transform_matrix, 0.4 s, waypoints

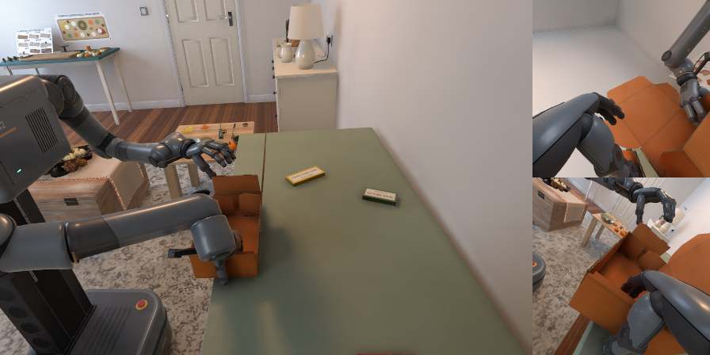R 625 -153 797, 0 4 -100, 0 100 4, 73, tips 17 2 123, 28 92 125, 6 91 124, -13 40 67. L 577 111 918, 70 -43 -57, -47 31 -82, 76, tips 14 2 123, 28 -91 125, 6 -91 125, -17 -91 121. Base. Camera 792 -711 1406, -8 84 -53, 100 6 -6
right matrix: -1.000 -0.004 0.004 0.625 -0.004 0.999 0.035 -0.153 -0.004 0.035 -0.999 0.797; gripper: 0.073; thumb: 0.017 0.002 0.123; index: 0.028 0.092 0.125; middle: 0.006 0.091 0.124; ring: -0.013 0.040 0.067
left matrix: -0.533 -0.474 0.701 0.577 -0.846 0.311 -0.434 0.111 -0.012 -0.824 -0.566 0.918; gripper: 0.076; thumb: 0.014 0.002 0.123; index: 0.028 -0.091 0.125; middle: 0.006 -0.091 0.125; ring: -0.017 -0.091 0.121
base: 0.000 0.000 0.000

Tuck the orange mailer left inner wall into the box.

right matrix: -1.000 -0.005 -0.007 0.624 -0.005 1.000 0.011 -0.153 0.007 0.011 -1.000 0.788; thumb: 0.016 0.003 0.123; index: 0.027 0.092 0.125; middle: 0.006 0.094 0.126
left matrix: -0.589 -0.452 0.670 0.579 -0.808 0.338 -0.483 0.058 -0.008 -0.826 -0.564 0.932; gripper: 0.070; thumb: 0.018 -0.005 0.124; middle: 0.006 -0.091 0.124
base: 0.000 0.000 -0.001
